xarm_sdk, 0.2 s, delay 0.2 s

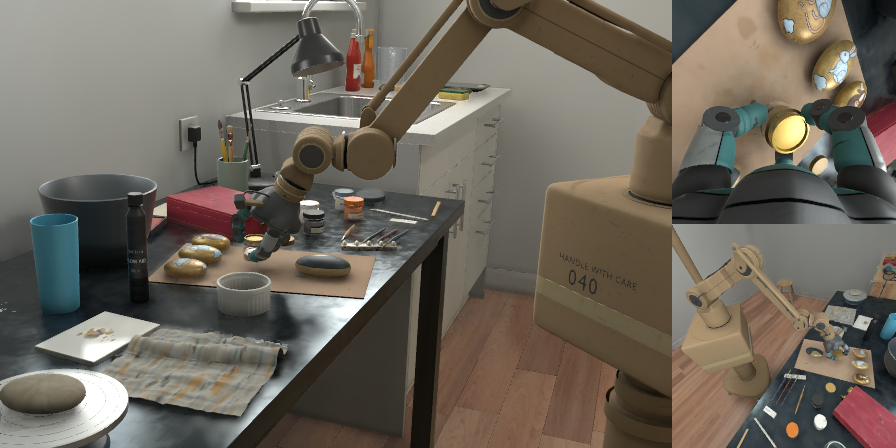R 647 -408 53, 36 -35 -86, -29 -92 26, 41, tips 0 -30 119, 27 16 118, -28 16 119. Camera 1178 902 504, -45 -85 -28, -89 46 3
arm.set_servo_cartesian([646.5, -407.8, 52.5, 163.5, -25.7, -10.3])
arm.set_gripper_position(265)
arm.move_thumb(0.0, -30.1, 119.1)
arm.move_index(27.1, 15.6, 118.3)
arm.move_middle(-27.6, 15.9, 118.8)

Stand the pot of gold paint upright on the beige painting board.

arm.set_servo_cartesian([645.4, -408.3, 34.7, 163.5, -25.7, -10.3])
arm.set_gripper_position(169)
arm.move_thumb(0.0, -22.1, 115.2)
arm.move_index(18.3, 10.8, 114.2)
arm.move_middle(-18.5, 10.9, 113.8)
